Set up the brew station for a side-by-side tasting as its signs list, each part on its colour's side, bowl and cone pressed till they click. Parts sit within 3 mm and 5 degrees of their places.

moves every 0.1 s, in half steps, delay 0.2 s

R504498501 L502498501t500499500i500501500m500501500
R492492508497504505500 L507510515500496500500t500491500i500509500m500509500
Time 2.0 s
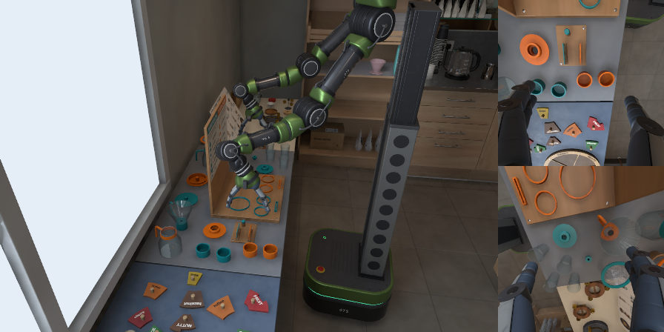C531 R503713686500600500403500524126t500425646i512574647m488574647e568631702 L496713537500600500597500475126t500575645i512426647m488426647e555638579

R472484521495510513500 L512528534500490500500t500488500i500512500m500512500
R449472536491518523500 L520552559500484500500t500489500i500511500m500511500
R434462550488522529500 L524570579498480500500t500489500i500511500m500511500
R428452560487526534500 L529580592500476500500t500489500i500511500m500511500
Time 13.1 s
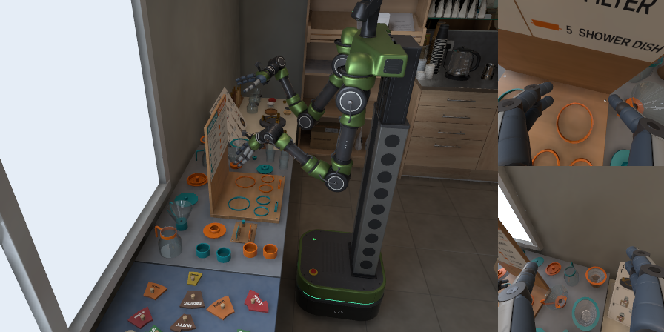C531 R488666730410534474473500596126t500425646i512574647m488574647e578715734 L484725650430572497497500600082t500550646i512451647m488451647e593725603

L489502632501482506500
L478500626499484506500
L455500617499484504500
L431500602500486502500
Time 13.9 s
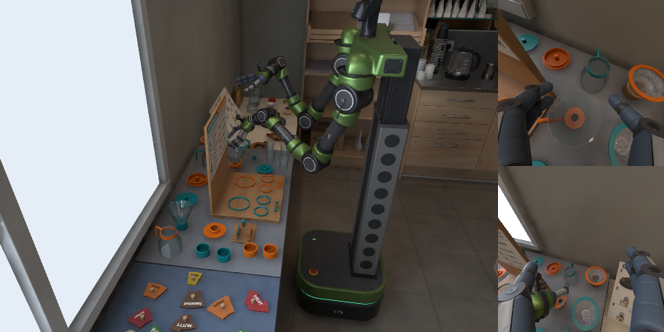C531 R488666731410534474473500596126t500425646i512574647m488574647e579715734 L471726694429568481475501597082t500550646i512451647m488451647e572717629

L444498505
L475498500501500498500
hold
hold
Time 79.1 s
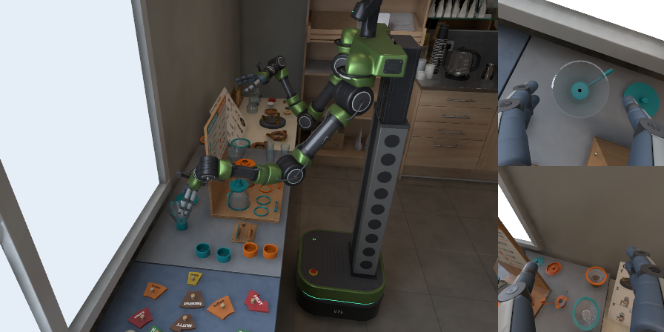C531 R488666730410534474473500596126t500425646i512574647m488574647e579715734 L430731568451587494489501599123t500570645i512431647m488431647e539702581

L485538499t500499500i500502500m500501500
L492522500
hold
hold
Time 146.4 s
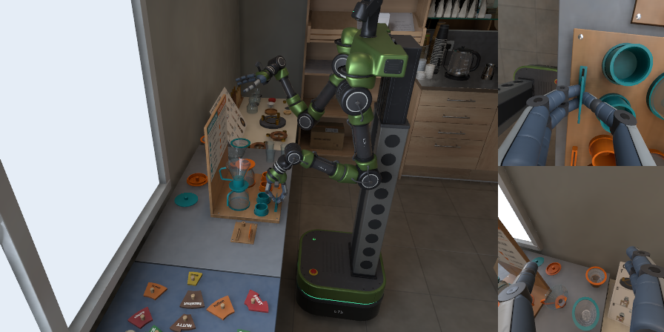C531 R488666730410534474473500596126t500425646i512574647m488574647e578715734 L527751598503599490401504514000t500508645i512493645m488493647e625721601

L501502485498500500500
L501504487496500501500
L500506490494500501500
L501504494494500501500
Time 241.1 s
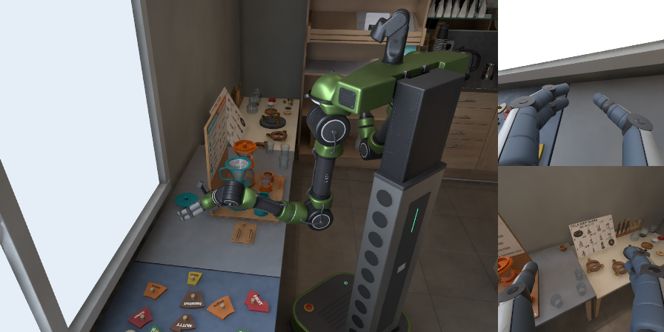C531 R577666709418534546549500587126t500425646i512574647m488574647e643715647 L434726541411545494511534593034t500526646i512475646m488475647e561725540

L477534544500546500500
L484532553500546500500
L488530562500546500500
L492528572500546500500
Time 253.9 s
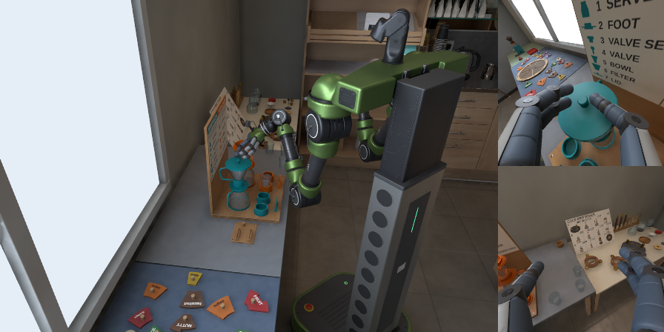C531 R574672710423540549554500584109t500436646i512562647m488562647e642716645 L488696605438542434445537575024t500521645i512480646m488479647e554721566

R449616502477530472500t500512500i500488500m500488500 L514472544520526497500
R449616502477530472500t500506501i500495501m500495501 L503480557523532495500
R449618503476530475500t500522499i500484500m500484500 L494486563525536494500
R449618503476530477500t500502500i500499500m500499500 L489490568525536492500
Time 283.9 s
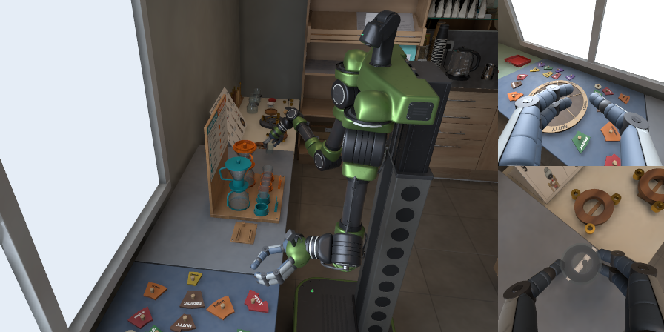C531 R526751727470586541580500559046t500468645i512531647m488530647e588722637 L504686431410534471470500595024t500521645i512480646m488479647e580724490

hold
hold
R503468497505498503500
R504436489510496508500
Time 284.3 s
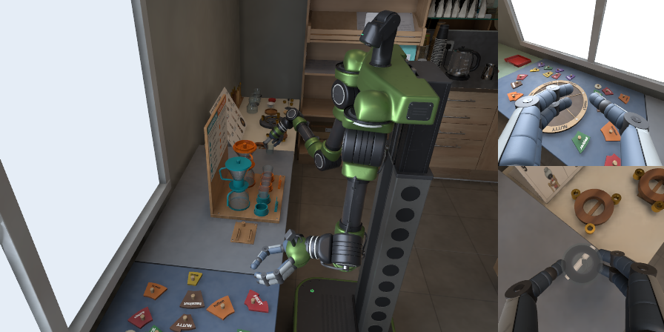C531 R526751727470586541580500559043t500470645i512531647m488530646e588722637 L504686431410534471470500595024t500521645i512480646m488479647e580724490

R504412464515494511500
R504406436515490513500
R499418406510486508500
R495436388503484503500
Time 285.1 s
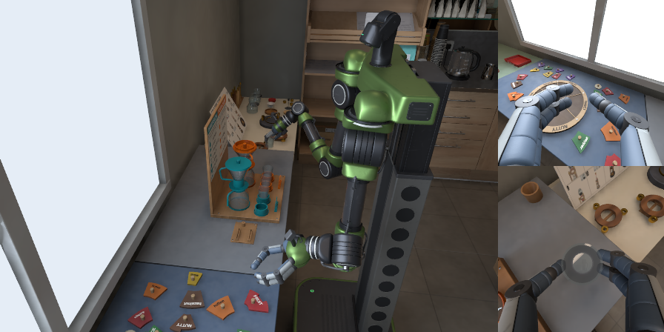C531 R524728703460581543573499569043t500470645i512531647m488530646e593724624 L504686430410534471470500595024t500521645i512480646m488479647e580724490

R486482368487484487500
R486482370486484485500
R486484370486484485500
R484486368486484485500
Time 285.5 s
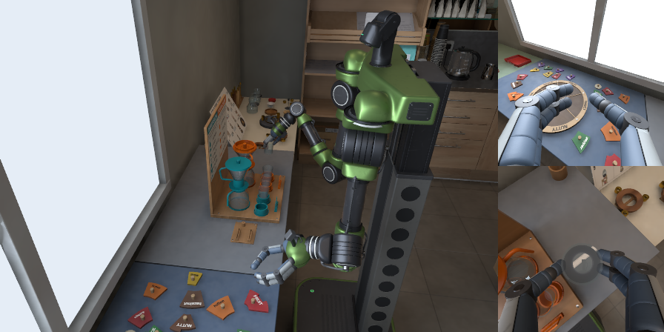C531 R522725679463586534566499575043t500470645i512531647m488530646e595725617 L504686430411534471470500595024t500521645i512480646m488479647e580724490

R484488368486486483500
R482488369486488483500
R484488368486488483500
R482488369486488485500
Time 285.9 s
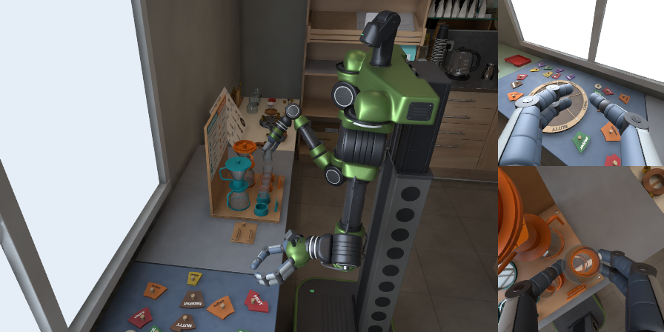C531 R519722655469592524559499581043t500470645i512531647m488530646e597725613 L504686430410534471470500595024t500521645i512480646m488479647e580724490

R483490366489490486500
R483490366489492488500
R483492366491494490500
R483494366492494492500
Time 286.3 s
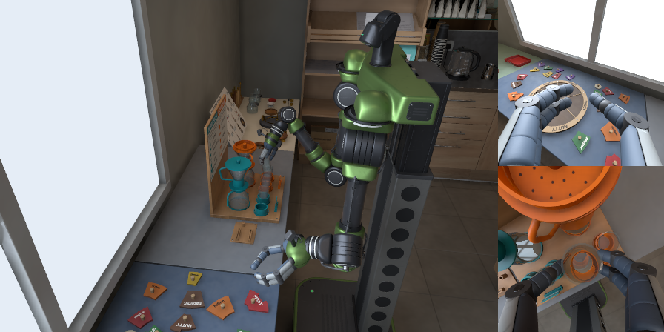C531 R515720631477596516553499585043t500470645i512531647m488530646e596725613 L504686430411534471470500595024t500521645i512480646m488479647e580724490

R483500366495498495500
R486506368498502500500
R487518374505510511500
R492532385511518520500
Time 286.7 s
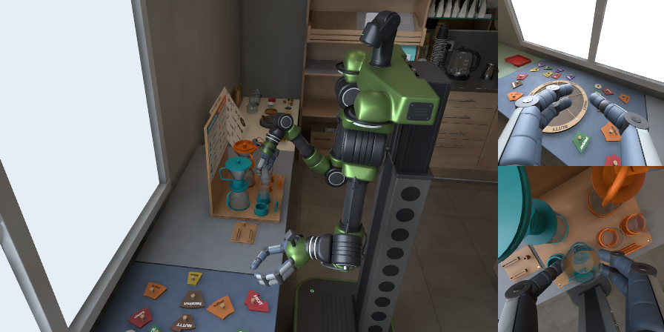C531 R513720610481597512551499586043t500470645i512531647m488530646e594725613 L504686430411534471470500595024t500521645i512480646m488479647e580724490

R497548415516522527500
R500558445519524528500
R502562473520522526500
R501556487518518523500
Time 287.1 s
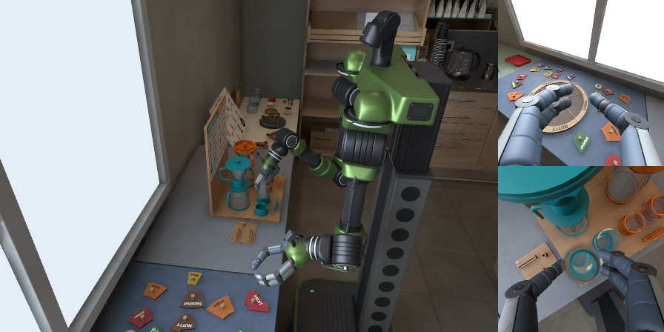C531 R510726588473593523561499579043t500470645i512531647m488530646e599725613 L504686430411534471470500595024t500521645i512480646m488479647e580724490

R503538495510510516500
hold
hold
hold
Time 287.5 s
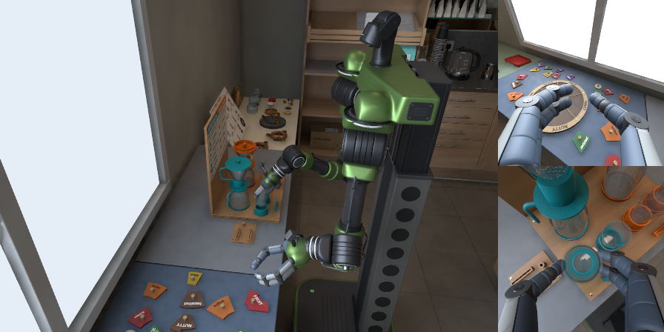C531 R510735586464587535569499573043t500470645i512531647m488530646e608725618 L504686430410534471470500595024t500521645i512480646m488479647e580724490

hold
R500498502
hold
R503504503
R503512503500500498500
R505520503
R503524503
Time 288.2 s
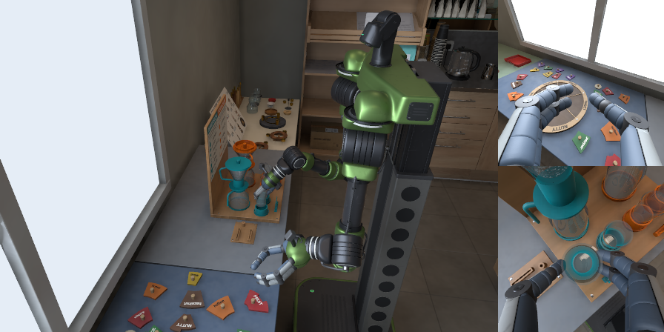C531 R510735586464587534569500573043t500470645i512531647m488530646e609725619 L504686430410534471470500595024t500521645i512480646m488479647e580724490

R502528501
R502530501
R502530501
R502528501
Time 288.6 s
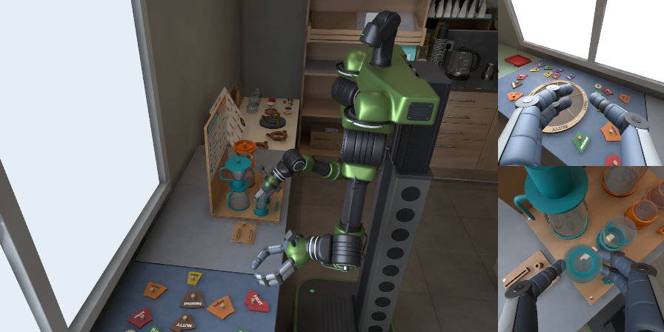C531 R510740586465587534569499573043t500470645i512531647m488530646e611724619 L504686430410534471470500595024t500521645i512480646m488479647e580724490

R502518501
R502508501
hold
hold
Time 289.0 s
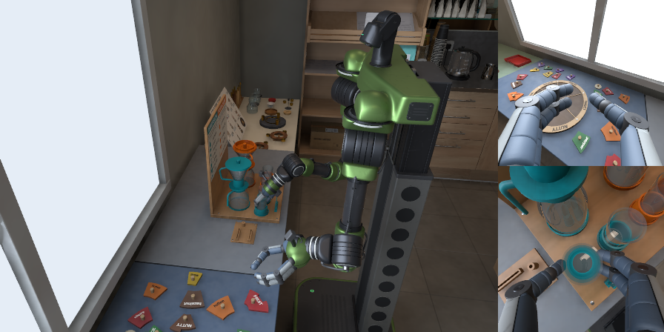C531 R510745586465587534569499573043t500470645i512531647m488530646e613724621 L504686430410534471470500595024t500521645i512480646m488479647e580724490

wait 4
R500500502
hold
hold
R502498501
hold
Rt500506499i500494499m500495499
Rt500499500i500499500m500499500
Rt500499500i500502500m500502500
Rt500498500i500503500m500503500
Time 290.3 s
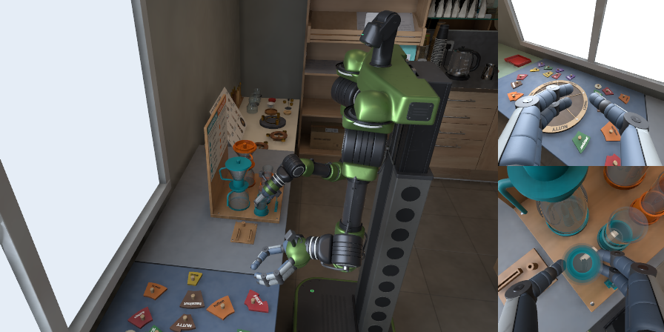C531 R510745586465587534569499573044t500470645i512531647m488530646e613724621 L504686430410534471470500595024t500521645i512480646m488479647e580724490

Rt500497500i500504500m500504500
Rt500492500i500508500m500508500
Rt500492500i500506500
hold
hold
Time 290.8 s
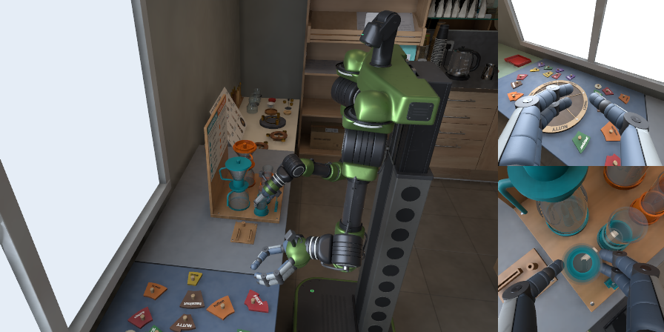C531 R510745586465587534569499573053t500465645i512536647m488534646e613724621 L504686430410534471470500595024t500521645i512480646m488479647e580724490

hold
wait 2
R507478496
R514456491
R518444488495502497500
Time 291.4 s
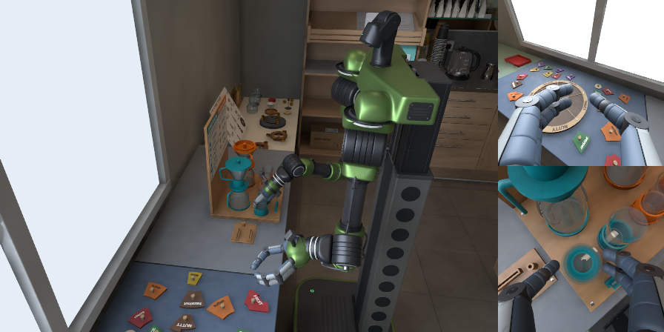C531 R510745586465587534569499573063t500459645i512539647m488539646e613724621 L504686430410534471470500595024t500521645i512480646m488479647e580724490

R517446494491506490500t500496500i500504500m500504500
R518456516483512481500t500487500i500513500m500513500
R520468543476518477500t500480500i500520500m500520500
R522480577471520474500t500475500i500525500m500525500
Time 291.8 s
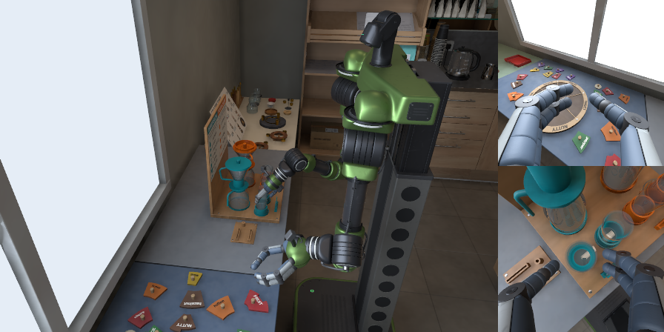C531 R513737585467589533570500572064t500459645i512540647m488540646e610724619 L504686430410534471470500595024t500521645i512480646m488479647e580724490

R526490603469522474500t500477500i500524499m500524499
R530496620472520478500t500484500i500516499m500516499
R530500629477518481500
R529500633480516486500t500498500m500502500
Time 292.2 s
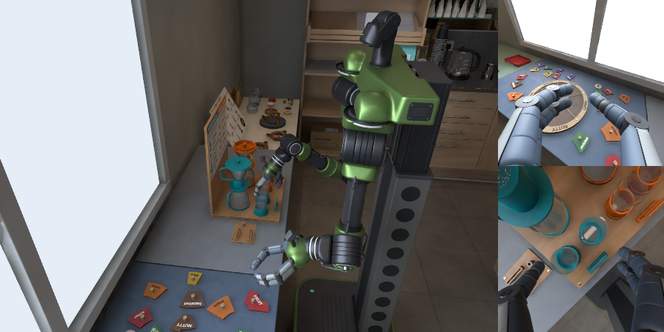C531 R517733596484597520577500563117t500432646i512566647m488566647e610725615 L504686430410534471470500595024t500521645i512480646m488479647e579724490

R529500633483516488500
R527500633488516491500
R527500633492514494500
R525498634495512495500
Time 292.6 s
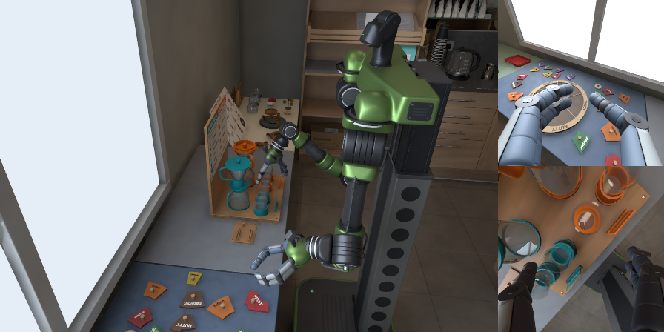C531 R523733619496600506584500555126t500425645i512574646m488574646e610725610 L504686430410534471470500595024t500521645i512480646m488479647e580724490

R521496635500510498500
R517496634506508501500
R510500633513506505500
R497510630521502510500
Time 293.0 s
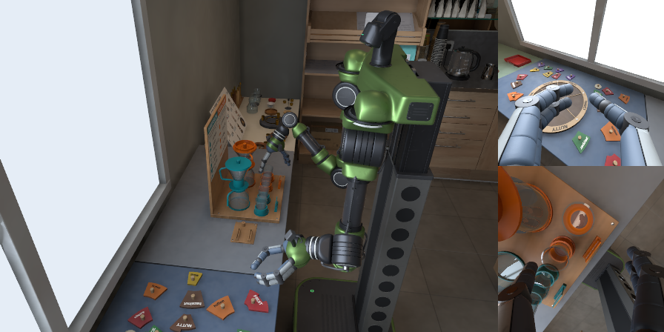C531 R527732642499600501588501548126t500425646i512574646m488574646e602725610 L504686430410534471470500595024t500521645i512480646m488479647e580724490

R484522625527498512500
R469540616530492516500
R461554606530490516500
R459560590528488514500
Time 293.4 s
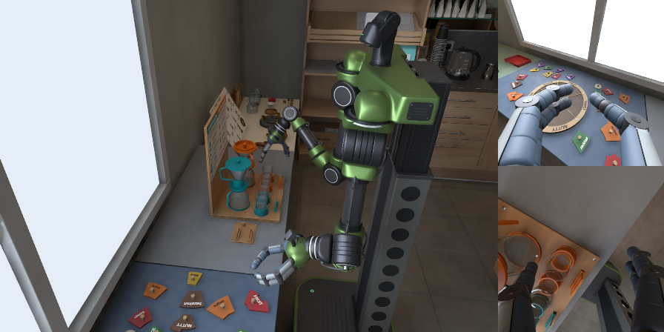C531 R527734666494599511588501547126t500425646i512574646m488574646e596725615 L504686430410534471470500595024t500521645i512480646m488479647e579724490

R463554570524490513500
R477536542
hold
R497504505
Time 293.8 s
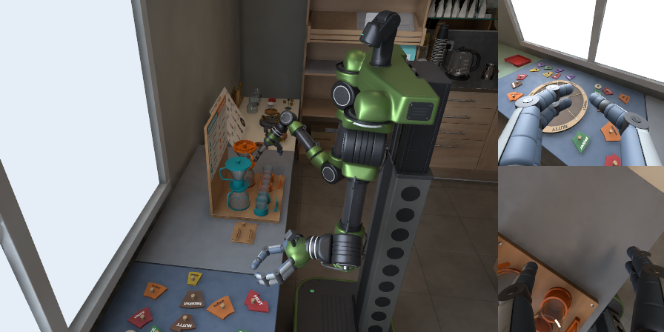C531 R520744683484595526585500553126t500425646i512574646m488574646e594725617 L504686430410534471470500595024t500521645i512480646m488479647e580724490

hold
hold
hold
hold
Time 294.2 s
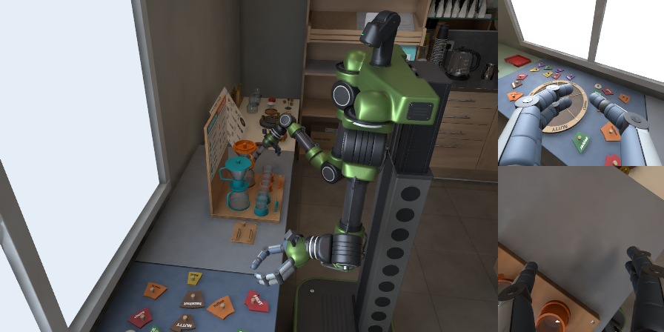C531 R519746686482594528585500553126t500425646i512574646m488574646e594725617 L504686430410534471470500595024t500521645i512480646m488479647e580724490

hold
hold
hold
hold
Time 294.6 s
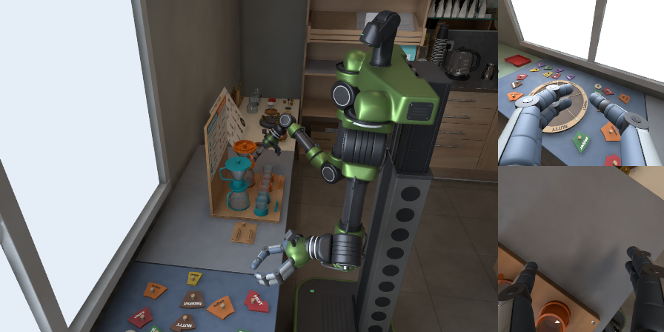C531 R518746686482594529585500553126t500425646i512574646m488574646e594725617 L504686430410534471470500595024t500521645i512480646m488479647e580724490

hold
hold
hold
hold
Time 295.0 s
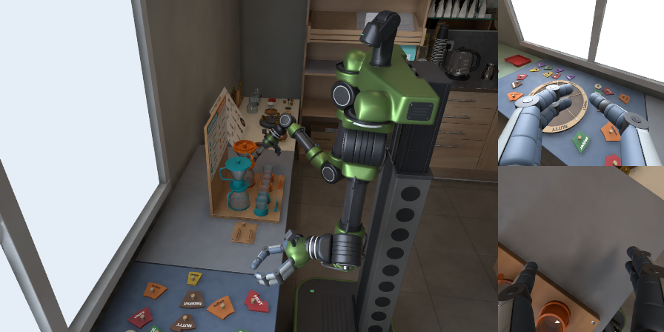C531 R518746686482594529585500553126t500425646i512574646m488574646e594725617 L504686430410534471470500595024t500521645i512480646m488479647e580724490

done
